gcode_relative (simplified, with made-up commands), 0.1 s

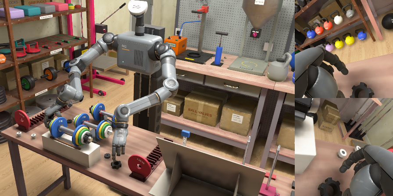R 688 -193 65, -2 0 -100, 80 -61 -1, 32, tips 17 13 124, 27 79 125, 6 44 75, -13 40 66. L 731 302 77, 2 0 -100, -87 -49 -1, 32, tips 17 -13 123, 26 -79 125, 6 -44 74, -13 -40 66. Base. Camera 1702 997 972, -79 -44 -43, -50 86 5

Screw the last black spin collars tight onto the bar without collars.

T1 G91 G1 X-0.9 Y-1.0 Z-5.2 A0.0 B0.0 C0.5 S36.2
T1 M100 (thumb) 0.6 -3.6 0.0
T1 M100 (index) 0.6 4.2 0.0
T2 G91 G1 X-0.7 Y-0.2 Z-5.2 A0.0 B0.0 C0.0 S34.9
T2 M100 (thumb) -0.1 3.1 0.0
T2 M100 (index) -0.1 -2.6 0.0
